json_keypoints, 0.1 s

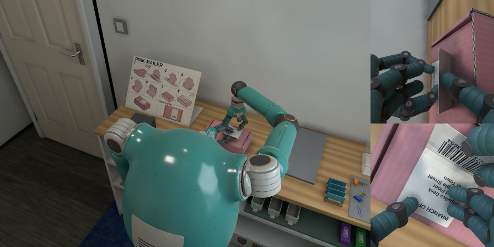R 515 -18 901, -2 -1 -100, -53 85 0, 33, tips 0 -25 144, 12 26 146, -12 25 145. L 441 -11 925, 78 -55 -30, -34 4 -94, 19, tips 0 19 145, 12 -18 146, -12 -18 146. Base. Camera -584 -287 1890, 68 33 -65, 43 -90 -1
{"right": {"points": [517.2, -17.3, 1020.9, 528.6, -41.1, 900.8, 500.6, 4.3, 901.0], "thumb": [0.0, -24.9, 143.8], "index": [11.5, 26.3, 145.6], "middle": [-11.5, 24.8, 145.4]}, "left": {"points": [347.9, 55.1, 961.0, 434.3, -10.4, 906.1, 447.8, -11.8, 943.1], "thumb": [0.0, 18.8, 145.3], "index": [11.5, -17.7, 146.4], "middle": [-11.5, -17.6, 146.4]}, "base": [0.0, 0.0, 0.000]}

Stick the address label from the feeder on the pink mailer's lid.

{"right": {"points": [517.5, -17.8, 1011.5, 527.2, -41.4, 891.1, 498.6, 4.8, 892.0], "thumb": [0.0, -25.9, 144.8], "index": [11.5, 27.5, 146.6], "middle": [-11.5, 24.0, 146.4]}, "left": {"points": [342.9, 56.1, 961.1, 429.3, -9.5, 906.2, 442.8, -10.8, 943.0], "thumb": [0.0, 18.4, 145.2], "index": [11.5, -17.6, 146.5], "middle": [-11.5, -17.7, 146.4]}}
